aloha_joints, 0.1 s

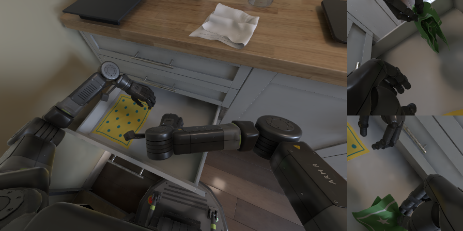R joints 76 -2 -93 109 22 -107 94, 393 116 637, 2 -6 -100, 99 12 1, 1, tips 12 34 125, 18 49 125, 4 51 126, -12 48 122, -28 49 109. L joints 52 52 -38 88 94 -80 -71, 502 274 613, -1 0 -100, 0 100 0, 26, tips 15 -26 124, 21 -67 126, 4 -67 125, -13 -68 122, -27 -70 109. Torso joints 110. Base. Head 14 46. Camera 211 22 1154, 44 17 -88, 23 -97 -7
[0.915, 0.900, -0.669, 1.544, 1.649, -1.394, -1.238, 0.27, 0.015, -0.026, 0.124, 0.021, -0.067, 0.126, 0.004, -0.067, 0.125, -0.013, -0.068, 0.122, -0.027, -0.070, 0.109, 1.326, -0.040, -1.627, 1.901, 0.392, -1.867, 1.635, 0.01, 0.012, 0.034, 0.125, 0.018, 0.049, 0.125, 0.004, 0.051, 0.126, -0.012, 0.048, 0.122, -0.028, 0.049, 0.109, 0.110, 0.000, 0.000, 0.000, 0.244, 0.804]

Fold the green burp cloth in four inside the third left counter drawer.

[0.915, 0.900, -0.670, 1.544, 1.649, -1.394, -1.238, 0.27, 0.015, -0.026, 0.124, 0.021, -0.068, 0.125, 0.004, -0.068, 0.125, -0.013, -0.068, 0.122, -0.027, -0.070, 0.109, 1.347, -0.002, -1.647, 1.956, 0.401, -1.818, 1.562, 0.00, 0.018, 0.060, 0.115, 0.020, 0.036, 0.119, 0.004, 0.044, 0.122, -0.012, 0.048, 0.122, -0.028, 0.049, 0.109, 0.110, 0.000, 0.000, 0.000, 0.244, 0.804]
